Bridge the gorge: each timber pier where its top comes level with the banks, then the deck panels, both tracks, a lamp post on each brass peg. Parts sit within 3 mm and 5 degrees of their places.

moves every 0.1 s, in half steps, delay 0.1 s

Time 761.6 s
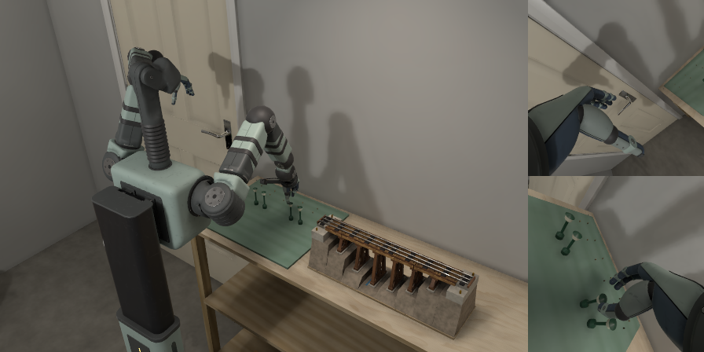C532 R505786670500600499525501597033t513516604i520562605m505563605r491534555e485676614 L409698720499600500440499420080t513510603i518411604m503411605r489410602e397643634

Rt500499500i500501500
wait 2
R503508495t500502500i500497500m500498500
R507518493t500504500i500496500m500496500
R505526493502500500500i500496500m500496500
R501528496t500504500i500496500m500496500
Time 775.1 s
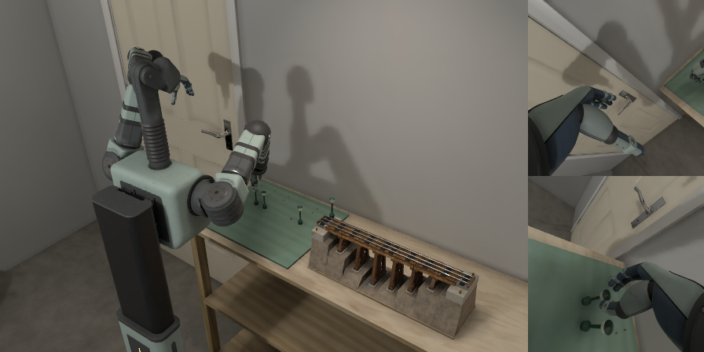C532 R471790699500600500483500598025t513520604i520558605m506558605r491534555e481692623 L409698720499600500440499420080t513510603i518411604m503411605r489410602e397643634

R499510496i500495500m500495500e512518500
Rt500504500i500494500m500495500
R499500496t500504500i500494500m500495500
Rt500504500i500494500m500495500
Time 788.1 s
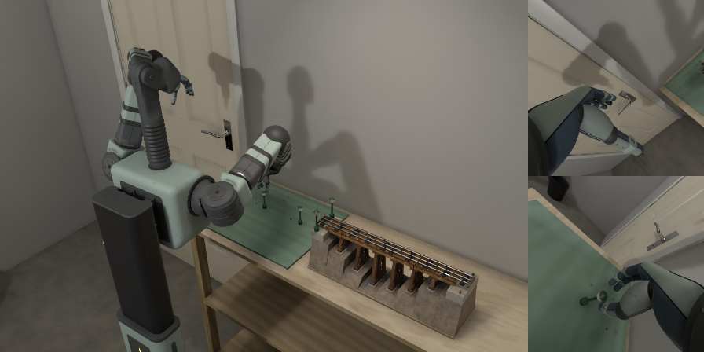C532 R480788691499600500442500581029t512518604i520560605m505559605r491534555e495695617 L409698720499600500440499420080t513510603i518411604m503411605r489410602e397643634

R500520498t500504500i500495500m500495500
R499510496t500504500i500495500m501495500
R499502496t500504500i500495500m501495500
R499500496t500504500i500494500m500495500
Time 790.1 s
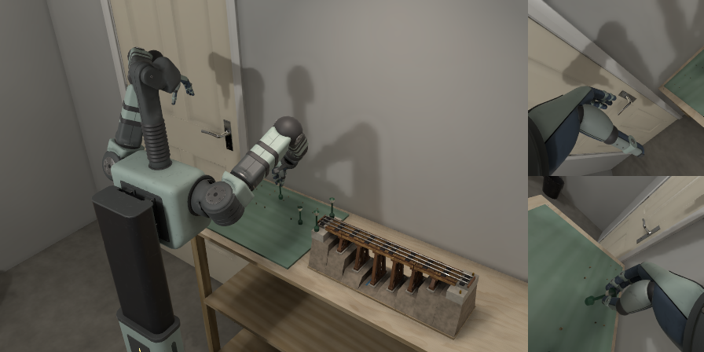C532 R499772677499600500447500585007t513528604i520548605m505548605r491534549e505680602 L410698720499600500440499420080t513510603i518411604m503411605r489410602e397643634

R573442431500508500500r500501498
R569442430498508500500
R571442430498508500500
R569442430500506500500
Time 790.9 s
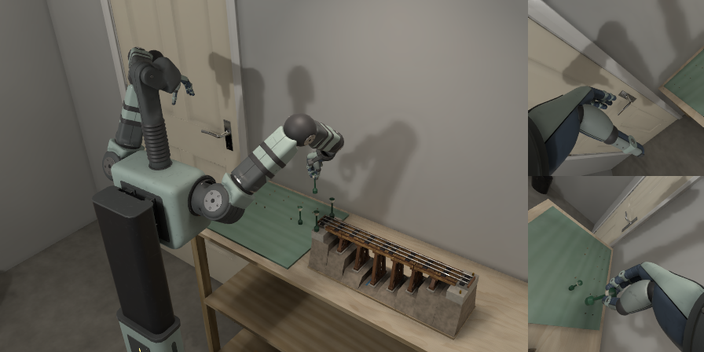C532 R530748648499600500458500591007t513528604i520548605m505548605r491536547e512665572 L410698720499600500440499420080t513510603i518411604m503411605r489410602e397643634

R558438421500508500500
R558440421500506498500
R558446421498506498500
R559464415498508500500
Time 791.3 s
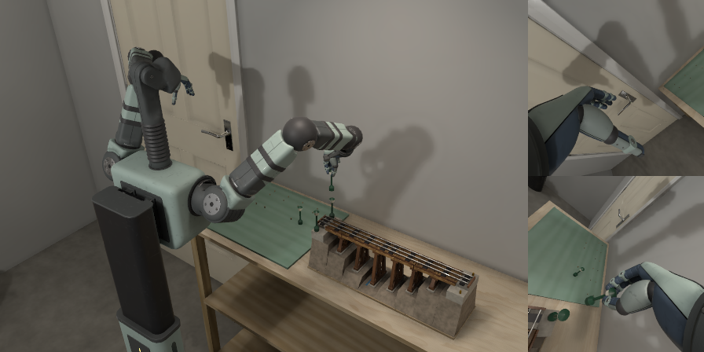C532 R543735632500600500463499593007t513528604i520548605m505548605r491536547e511661558 L410698719499600500440499420080t513510603i518411604m503411605r489410602e397643634

R560484407500508500500
R558506405500508500500t500512497m500495498
R555522404500508500500
R551532404498508500500
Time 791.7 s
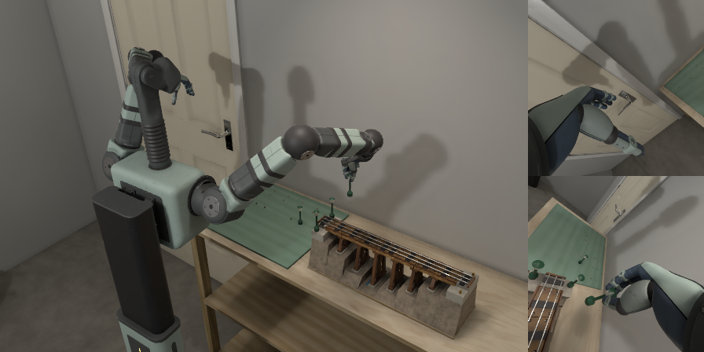C532 R556731613500600500468500595007t513528604i520548605m505548605r491536547e511662547 L410698720499600500440499420080t513510603i518411604m503411605r489410602e397643635

R552532406498508498500
R549530404500508498500
R547528401500508500500
R543526399500508500500
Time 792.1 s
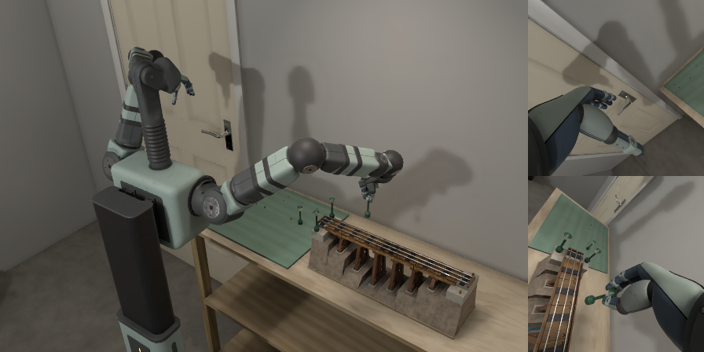C532 R567738592500600500474500597008t512527605i520548605m506548605r491536547e514668539 L410698720499600500440499420080t513510603i518411604m503411605r489410602e397643635

R542526397498508500500
R542524397498508498500
R539524402500506498500
R531518419500506500500
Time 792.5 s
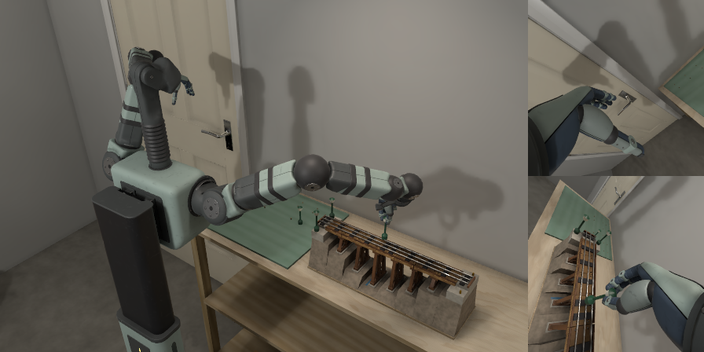C532 R577744570500600500480500598008t512527605i520548605m506548605r491536547e517676531 L410698719499600500440499420080t513510603i518411604m503411605r489410602e397643635

R522512440
R510506470
hold
hold
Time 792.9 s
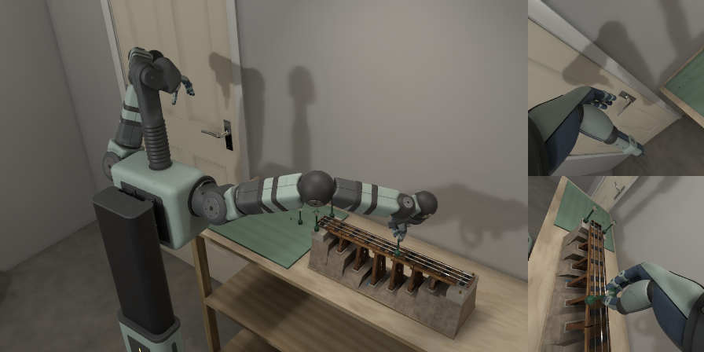C532 R582747557500600500482500598008t512527605i520548605m506548605r491536547e519683527 L410698719499600500440499420080t513510603i518411604m503411605r489410602e397643635

R494496501500502498500
hold
hold
hold
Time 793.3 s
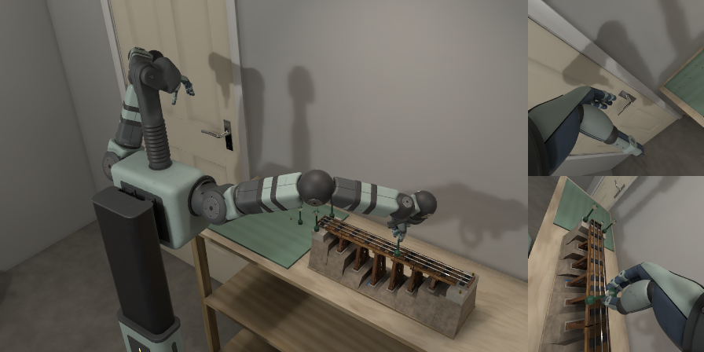C532 R582747557500600500483500599008t512527605i520548605m506548605r491536547e519683527 L410698720499600500440499420080t513510603i518411604m503411605r489410602e397643635

hold
hold
R494498503
hold
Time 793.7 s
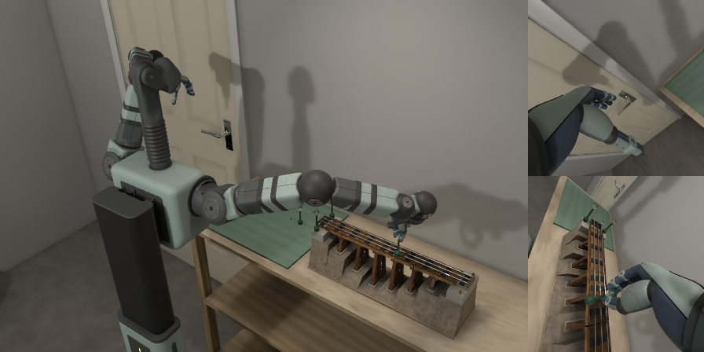C532 R582747557500600500483500599008t512527605i520548605m506548605r491536547e519683527 L410698720499600500440499420080t513510603i518411604m503411605r489410602e397643635

R494496501t502512496
hold
hold
B500498500
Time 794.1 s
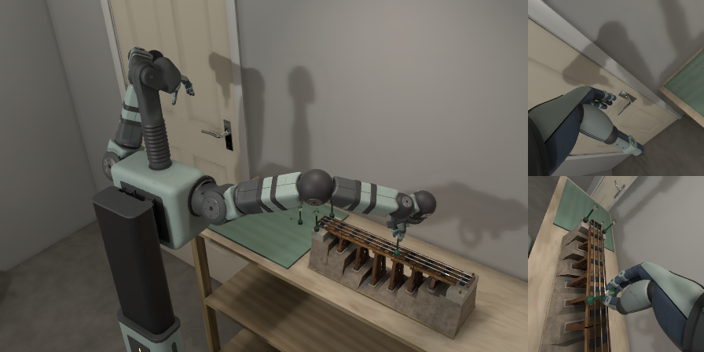C532 R582747558500600500483500599008t513528604i520548605m506548605r491536547e519682527 L410698719499600500440499420080t513510603i518411604m503411605r489410602e397643635

B499491500
B498479499
B497468499
B497459499
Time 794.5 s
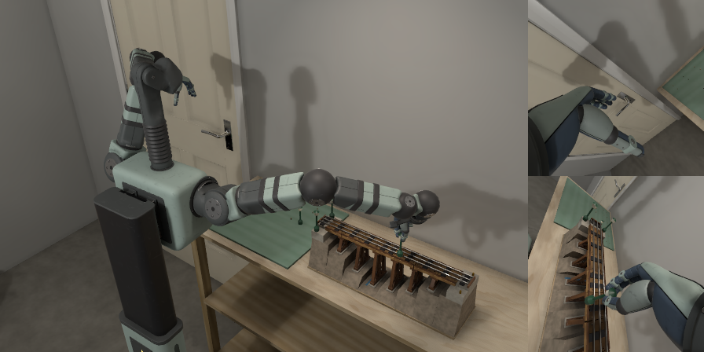C532 R585746555501600499483501599008t513528604i520548605m506548605r491536547e522682524 L413699717499600500440499420080t513510603i518411604m503411605r489410602e400643632

B496452499
B496447499
B496446499
B496448499
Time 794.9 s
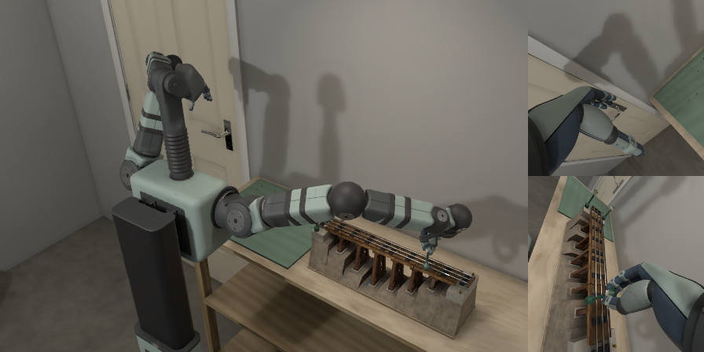C532 R602747539500600500483500599008t513528604i520548605m506548605r491536547e536682511 L430698702499600500440499420080t513510603i518411604m503411605r489410602e415643619

R494496503 B496453499
B497460499
B498468499
B498479499
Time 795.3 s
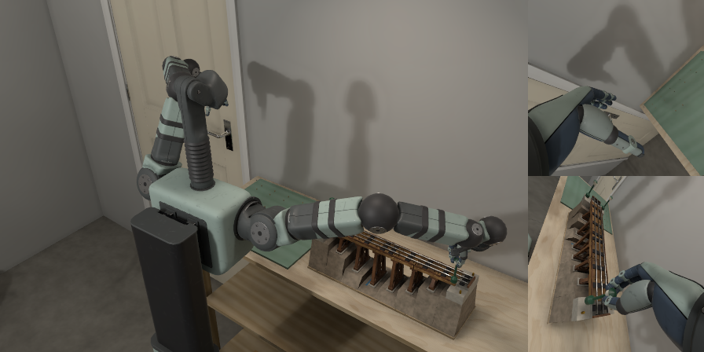C532 R616747526500600500484500599008t513528604i520548605m506548605r491536547e551682498 L445698689499600500440499420080t513510603i518411604m503411605r489410602e430643606

B499491499
hold
hold
hold
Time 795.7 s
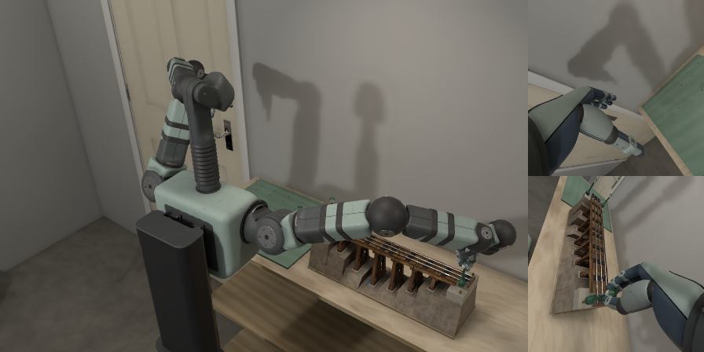C532 R618747524500600500484500599008t513528604i520548605m506548605r491536547e555682494 L448698687499600500439499420080t513510603i518411604m503411605r489410602e434643603

hold
hold
hold
hold
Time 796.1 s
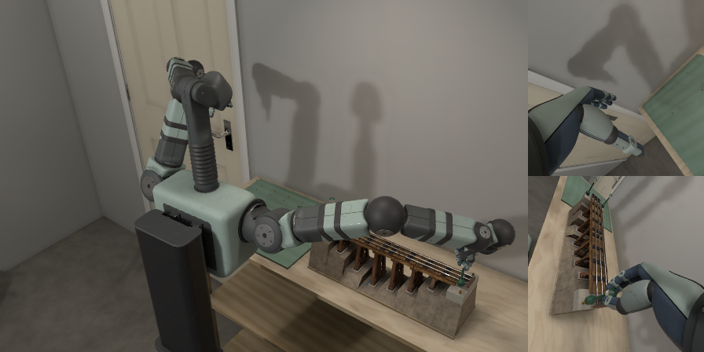C532 R619747523500600500484500599008t513528604i520548605m506548605r491536547e555683494 L448698687499600500439499420080t513510603i518411604m503411605r489410602e434643602

hold
hold
hold
R501508504500498500500
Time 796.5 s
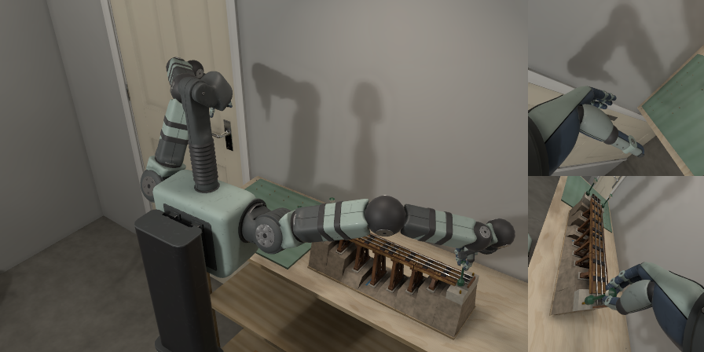C532 R618747524501600500484500599008t513528604i520548605m506548605r491536547e555682494 L448698687499600500439499420080t513510603i518411604m503411605r489410602e434643602

R505516507
R503520506
R498516502
R494510501
